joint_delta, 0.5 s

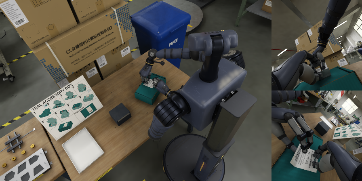R joints 57 16 -67 62 -87 69 110, 555 -4 888, 0 3 -100, -20 98 3, 13, tips 15 33 124, 23 60 126, 7 61 125, -10 40 66, -21 39 59. L joints 14 8 -73 86 -86 -78 109, 484 -33 915, 90 -1 -44, -44 -19 -88, 27, tips 15 -24 124, 24 -67 126, 7 -66 125, -10 -40 66, -21 -39 60. Torso joints 779. Base. Camera -263 525 2047, 55 -27 -79, -60 -79 -14

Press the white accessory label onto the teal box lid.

R518480501425565611514499t500500500i501501500m500501500r500500499l500500500 L500499500500500500500498t502498500i500499500m500500500r500500499l500500500 B500500500
